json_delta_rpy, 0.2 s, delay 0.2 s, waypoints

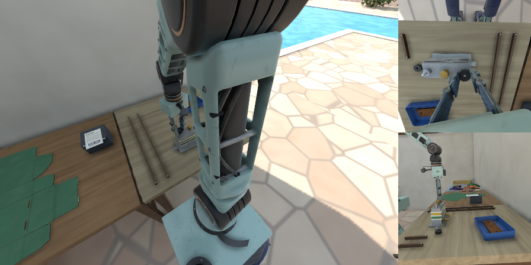R 388 -49 146, 1 0 -100, -27 96 0, 30. Camera -16 94 625, 54 -34 -77, -54 -84 0

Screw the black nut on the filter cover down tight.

{"arm": {"position": {"x": 0.3, "y": -0.1, "z": 0.7}, "rotation": {"roll": 0.3, "pitch": 0.4, "yaw": 33.7}, "grip": 0.32}}
